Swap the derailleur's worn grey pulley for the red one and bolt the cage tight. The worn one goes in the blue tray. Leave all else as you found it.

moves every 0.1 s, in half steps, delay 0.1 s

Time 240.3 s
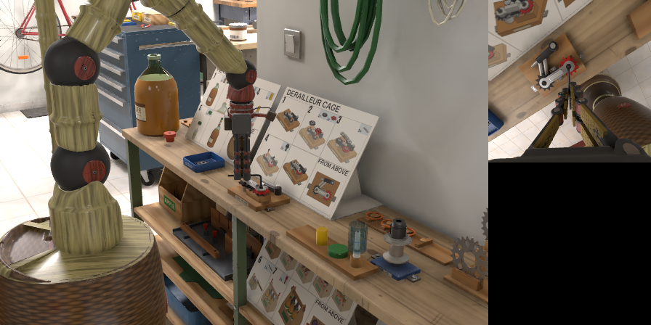C520 R492652649499600499499499400003e432516595

R499500498
R499502498
hold
R499502498
hold
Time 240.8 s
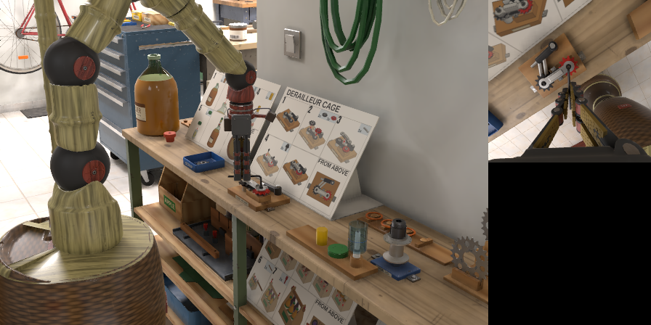C520 R492652649499600499499499400003e433516595

hold
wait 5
R499496503500512500500
R499496509500526500500
R501496519500544500500
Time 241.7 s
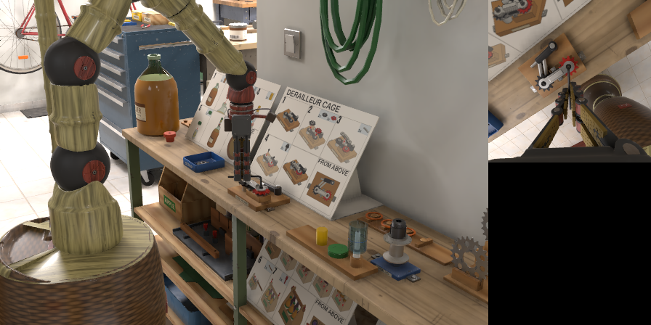C520 R492652650499600499494499400003e433516596

R505496524502560499500
R511496530502578499500
R517496534501592497500
R525496533501600497500
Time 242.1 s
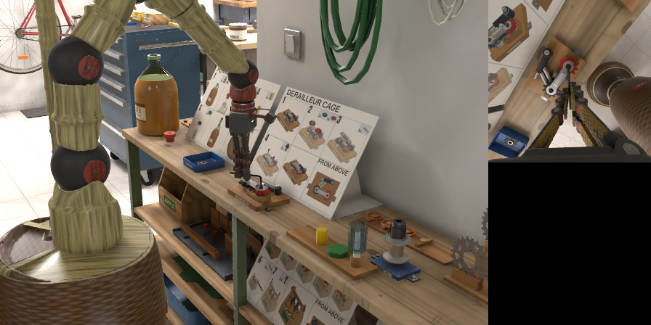C520 R494652655498600499451499413003e436518600

R532496529501602497500
R538496522504604499500
R542496514503604497500
R543496506501604497500
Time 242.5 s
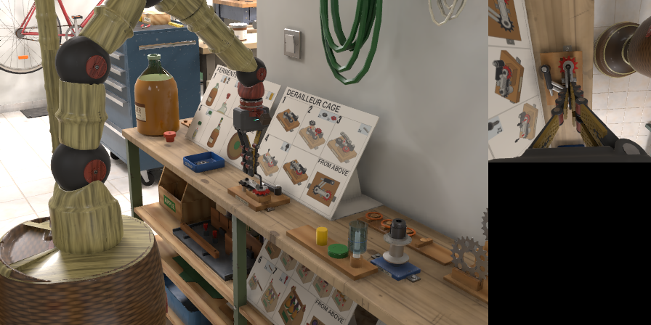C520 R501652661498600500406499466003e440521603

R542496499501602497500
R543496490501602497500
R541496483501602497500
R537498473499602498500
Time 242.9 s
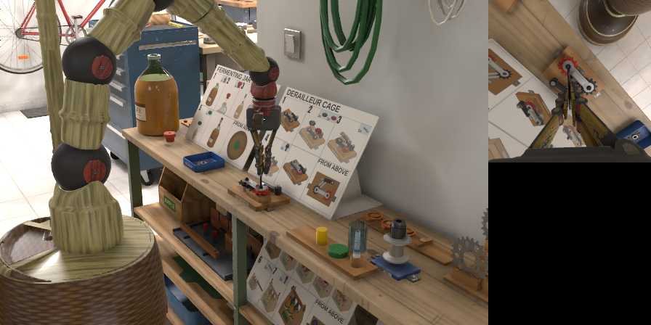C520 R510652661499600501407499536003e445523604

R533498468499604498500
R527498462500604500500
R520498456500602500500
R512498453500602500500
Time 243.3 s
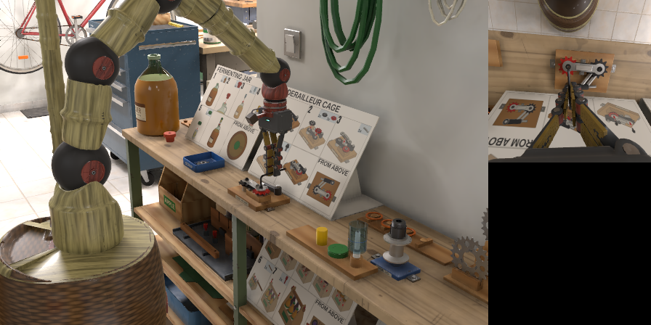C520 R517652655500600502453499588003e447523602

R503498452497602499500
R495498453497602499500
R489498453498602501500
R479498455501604502500
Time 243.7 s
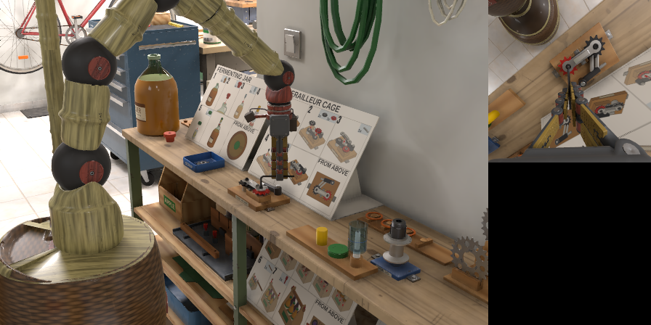C520 R518652647501600501522499598003e446521597

R474498458500604500500
R465498464500602500500
R461498470499602503500
R457498477501602502500
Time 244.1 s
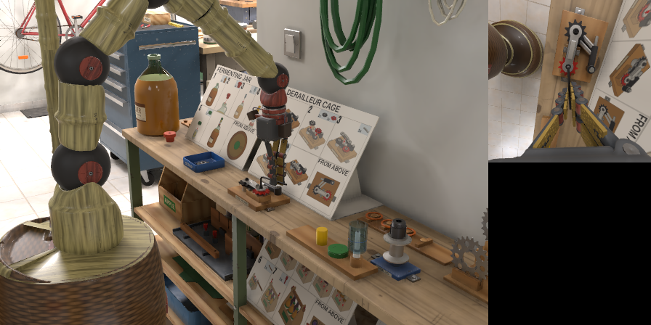C520 R513652639502600500581498559003e441518593

R456498484501600502500
R459498492501588502500
R465498498501574502500
R473498502501554502500
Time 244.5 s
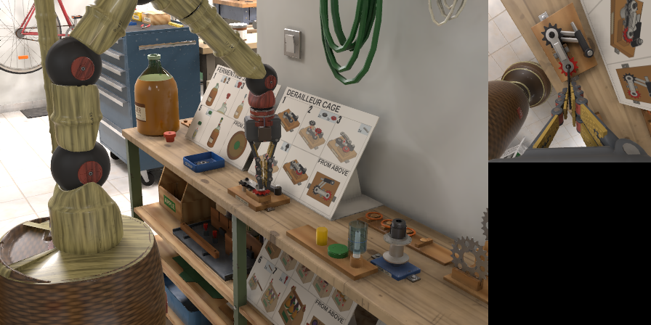C520 R505652636501600499600499498003e436517591

R481498501501538502500
R489498500501520502500
hold
hold
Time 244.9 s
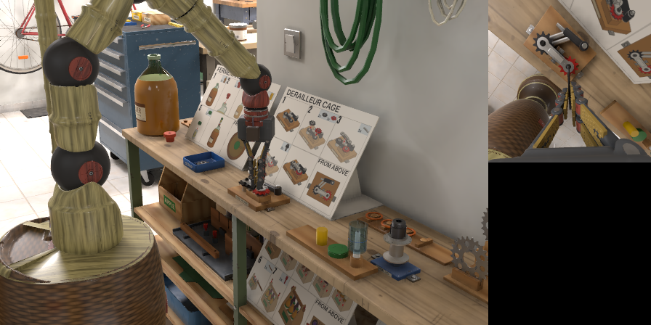C520 R502652637500600499597500475003e435516591

hold
hold
R503498497500488500500
R507496497500478500500
R506492498500480500500
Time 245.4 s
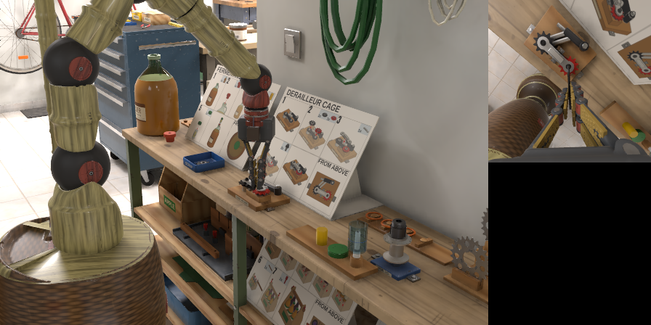C520 R503652636500600500598500482003e436516591

R501488497
R497486499
R499488498
R506492498500490500500
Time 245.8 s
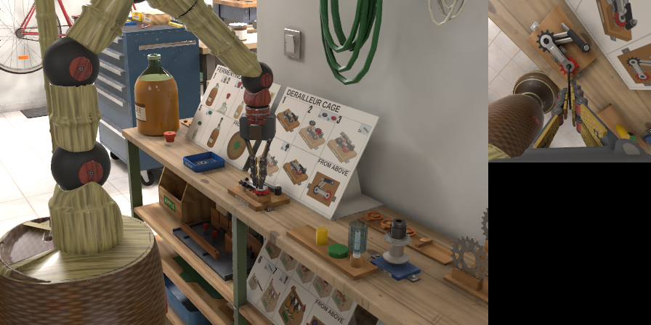C520 R503651636500600499599500486003e435516591

R511496496500476500500
R518498497500456500500
R523498500500440500500
R532496505500422500500
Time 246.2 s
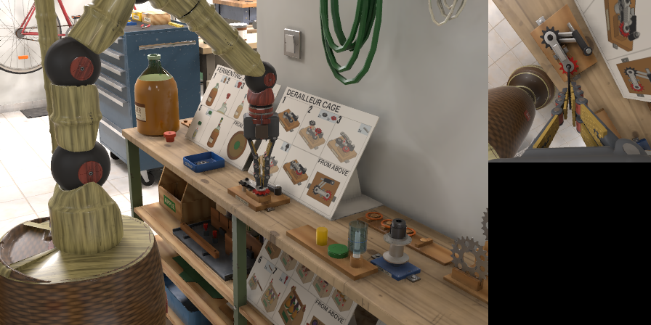C520 R507651636500600499599500513003e437517591

R536496512500406500500
R537498520500396500500
R534496528500392500500
R526496535499390498500
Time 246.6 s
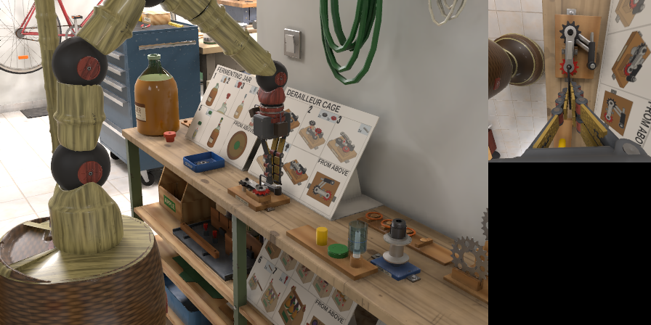C520 R514651641500600500569500573003e443519595

R519496540499388498500
R510496543500388500500
R502496546501390502500
R491496546500390500500
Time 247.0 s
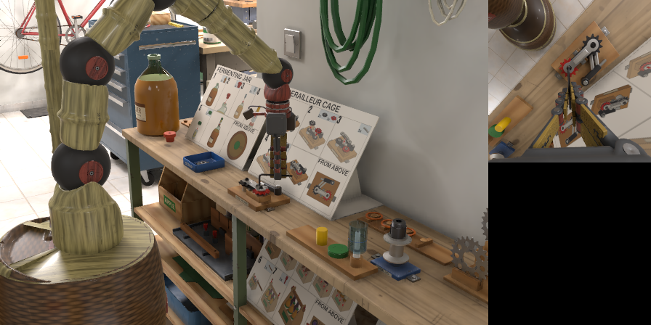C520 R517651650500600500498500600003e446521599

R484496542500390500500
R474496539500388500500
R466496536501388502500
R460496530501390502500
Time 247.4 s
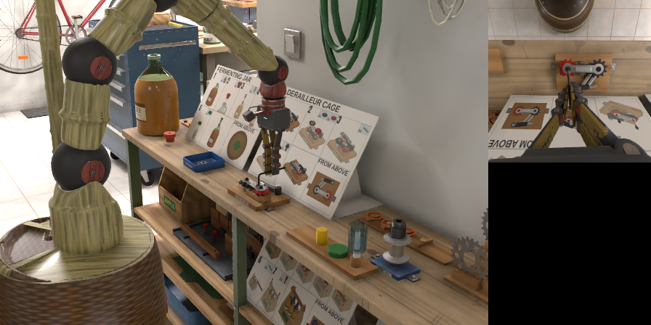C520 R513651658500600500429500570003e445522603

R455496521501390502500
R451496512500390500500
R448498502500388500500
R447498494501390502500
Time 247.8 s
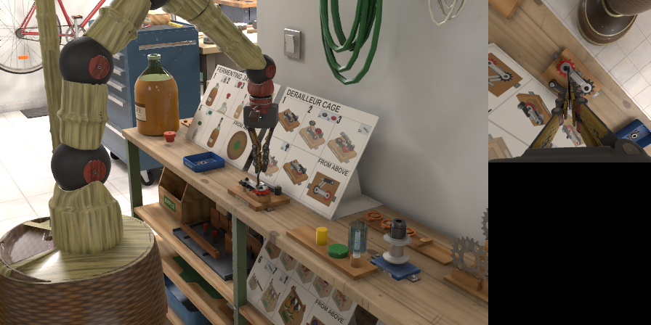C520 R503651661500600500400500502003e440520603

R448496485499390503500
R453496477499390503500
R459496470500388500500
R465496462500388500500
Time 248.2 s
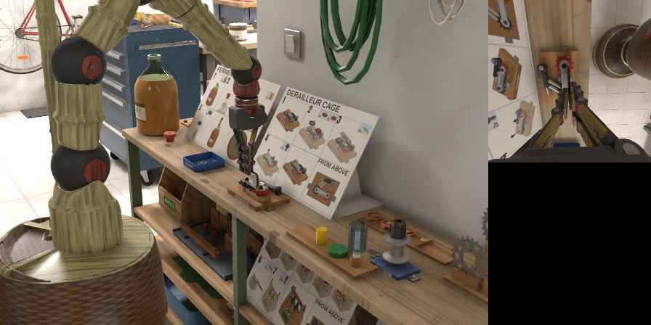C520 R494651658500600500427500432003e434518599

R471496455498390501500
R480496452498392501500
R489496453498396501500
R495496459498410501500
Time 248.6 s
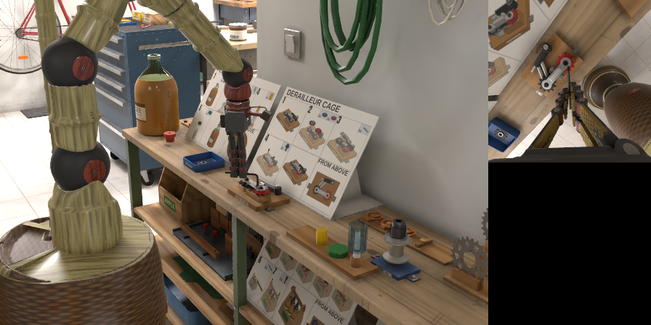C520 R490651649500600500493500400003e430515593

R500496466498426501500
R504498475498446501500
R504498482500462500500
R500496489500480500500
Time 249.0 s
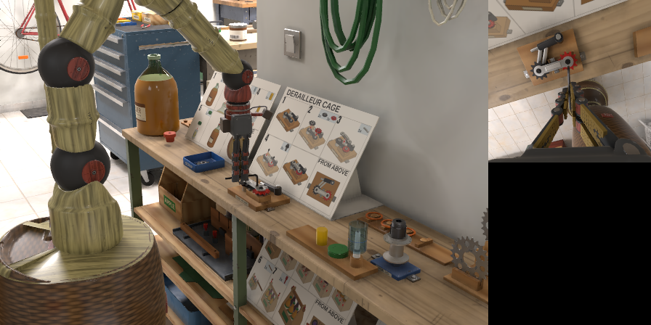C520 R490651644500600499533499406003e429515591

hold
hold
hold
hold
hold
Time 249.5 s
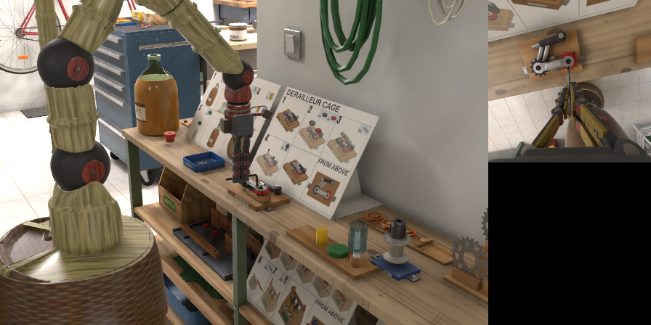C520 R490651643500600499536499407003e429515591

hold
R502498499
R504500500
R510500503
R510500503500502500500
R510500503
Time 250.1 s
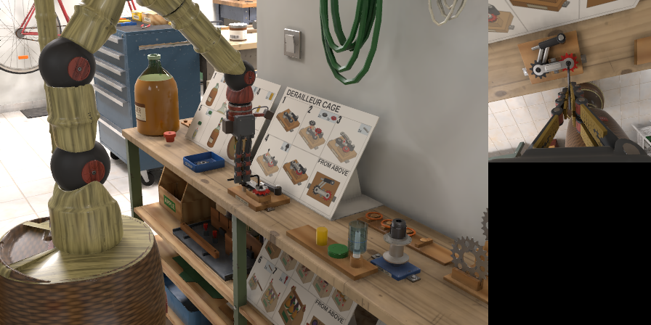C520 R492651644499600499536499407003e431515592

R505500502
hold
R499500498
hold
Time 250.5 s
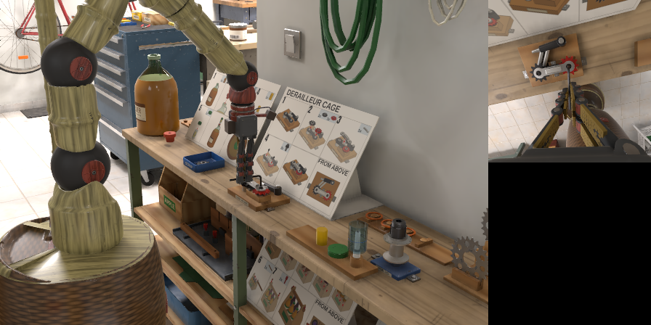C520 R493652645499600499535499407003e432516593

R499500498
R499500498
R499500498
R499500498
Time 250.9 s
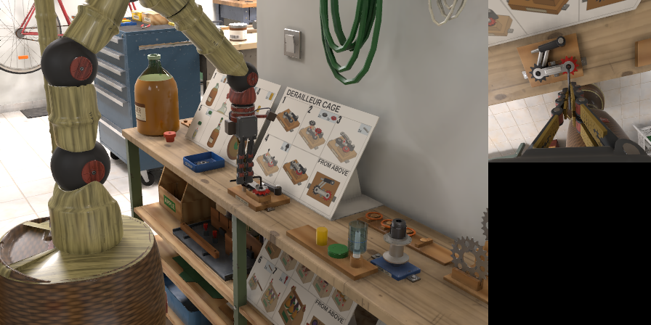C520 R493652644499600499536499407003e432516593

hold
hold
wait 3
R497500503500512500500
R495498508500526500500
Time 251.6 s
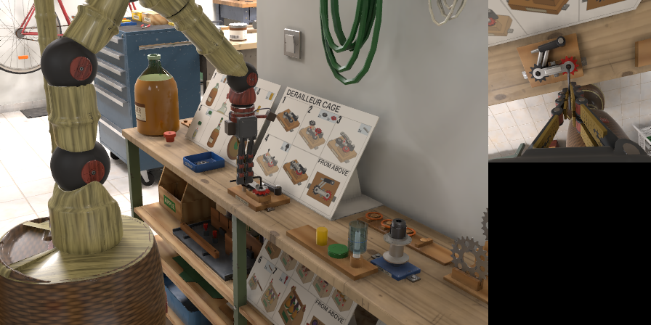C520 R493652645500600499535499406003e432516593

R494498517500544500500
R495498525502560499500
R500498534502578499500
R504498539502592499500
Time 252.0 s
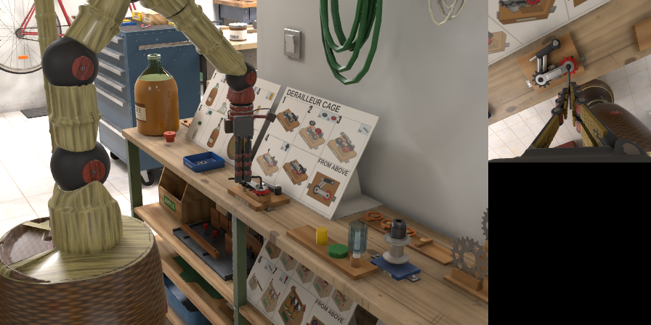C520 R492653649500600499502499400003e433517596

R513498540503600501500
R519498540504602499500
R526498535504602499500
R532498529503602497500
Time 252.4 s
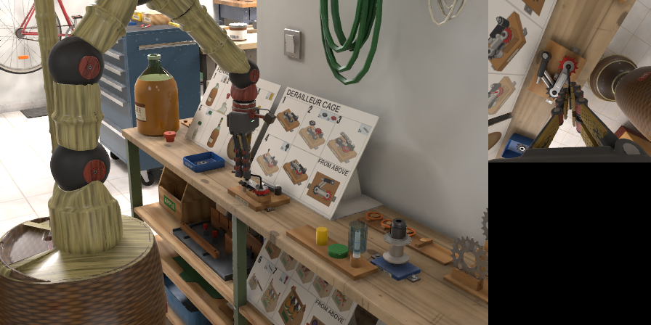C520 R495653657499600499438499421003e436519601

R536498523502602499500
R540498515502602499500
R543498507501602497500
R542498499503602497500
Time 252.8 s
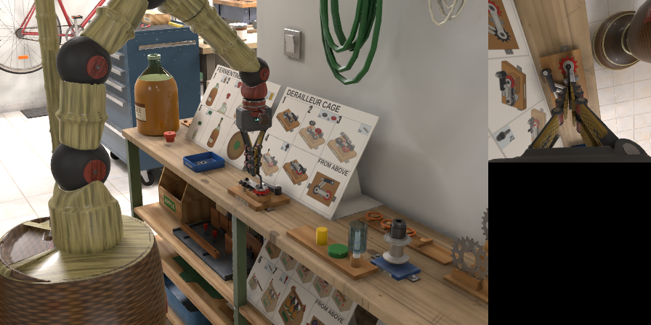C520 R503653662498600500402498481003e442522604

R541498491501602497500
R541498483501602497500
R538500475499602498500
R533500468501602497500
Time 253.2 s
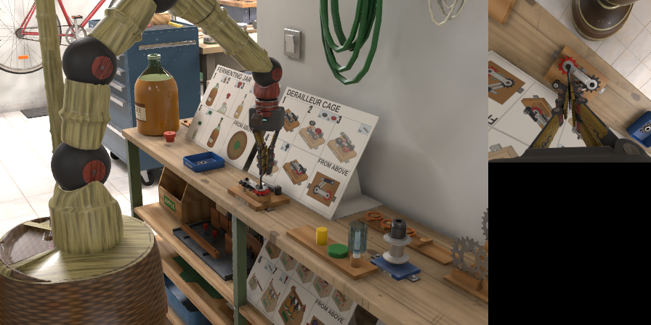C520 R511653661499600501413499549003e446523604

R527500462501602497500
R521500458499602498500
R513500455500602500500
R506500453500602500500
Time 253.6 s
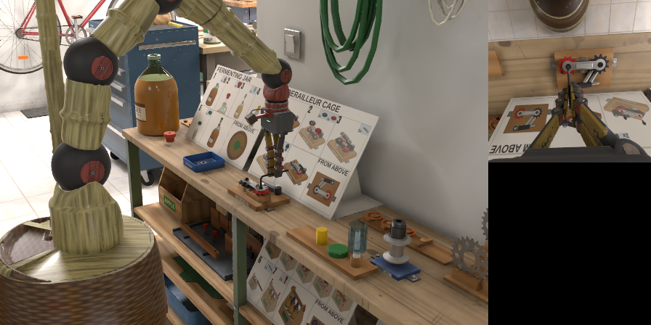C520 R517652654500600501465499594003e448523601

R497500452499602498500
R491500452497602499500
R481500454498602501500
R476500458500602500500
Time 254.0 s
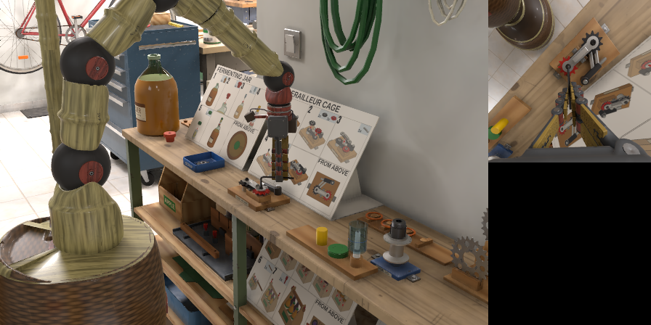C520 R517652645501600501535499594003e445521597

R467500463500602500500
R462500467500602500500
R463500475499590503500
R467500485499576503500
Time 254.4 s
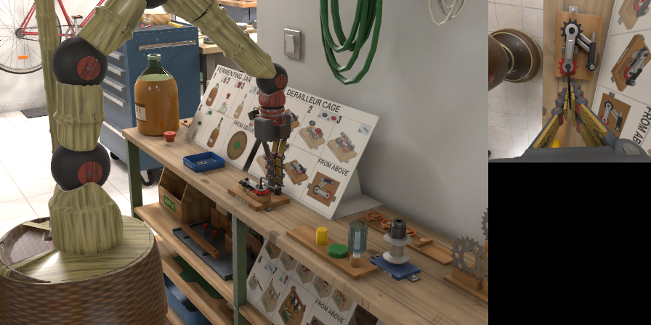C520 R512652638502600500587498550003e440518593

R473500491499556503500
R480500492501540502500
R488500496501524502500
hold
